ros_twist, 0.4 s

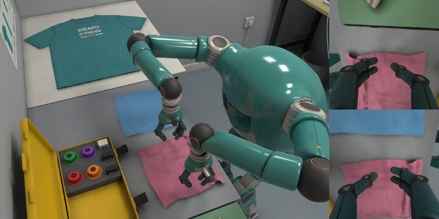R 422 -50 836, 1 1 -100, -99 15 0, 28, tips 0 -23 145, 12 22 147, -12 22 146. L 445 164 835, 0 0 -100, 99 -14 0, 28, tips 0 23 146, 12 -22 147, -12 -22 147. Base. Camera 790 581 1689, -34 -63 -70, -88 48 0

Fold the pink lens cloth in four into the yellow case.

right_twist: {linear: {x: -0.007, y: -0.006, z: -0.061}, angular: {x: 0.00, y: 0.00, z: 0.00}}
right_gripper: {position: 0.028}
right_thumb: {thumb_x: 0.000, thumb_y: 0.000, thumb_z: 0.000}
right_index: {index_x: 0.000, index_y: 0.000, index_z: 0.000}
right_middle: {middle_x: 0.000, middle_y: 0.000, middle_z: 0.000}
left_twist: {linear: {x: -0.016, y: -0.007, z: -0.061}, angular: {x: 0.00, y: 0.00, z: 0.00}}
left_gripper: {position: 0.028}
left_thumb: {thumb_x: 0.000, thumb_y: 0.000, thumb_z: 0.000}
left_index: {index_x: 0.000, index_y: 0.000, index_z: 0.000}
left_middle: {middle_x: 0.000, middle_y: 0.000, middle_z: 0.000}
cmd_vel: {linear: {x: 0.000, y: 0.000}, angular: {z: 0.000}}
